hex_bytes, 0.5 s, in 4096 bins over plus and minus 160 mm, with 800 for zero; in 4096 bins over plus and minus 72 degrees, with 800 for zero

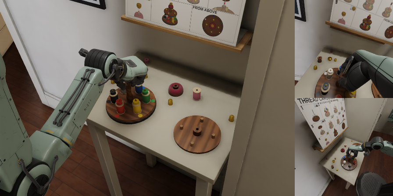R -122 688 776, -18 95 25, 74 -3 68, 15, tips 19 38 148, 31 73 150, 7 72 149, -14 51 68. Camera 800, -5 70 71, 100 8 0

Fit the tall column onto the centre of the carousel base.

7D7804867800800800FF2800800800800800800800800800800800800
